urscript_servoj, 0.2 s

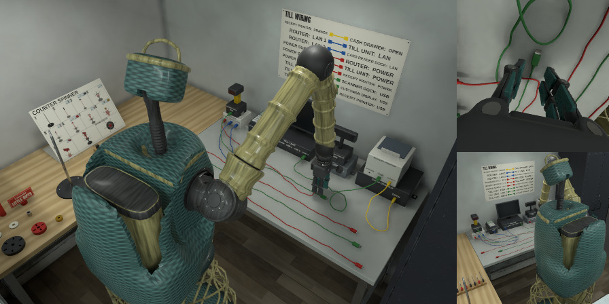R joints 134 10 -8 117 -14 -17 94, 632 -354 58, 0 -5 -100, -100 6 0, 38. Torso joints 680. Base. Camera -584 -715 1314, 62 44 -65, 56 -83 -3
servoj([2.3433, 0.1726, -0.1339, 2.0378, -0.2432, -0.2935, 1.6473])
rq_move(168)
set_torso([0.680])
set_base([0.000, 0.000, 0.0000])

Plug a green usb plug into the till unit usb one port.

servoj([2.3360, 0.1750, -0.1354, 2.0344, -0.2417, -0.2895, 1.6475])
set_base([0.000, 0.000, 0.0004])
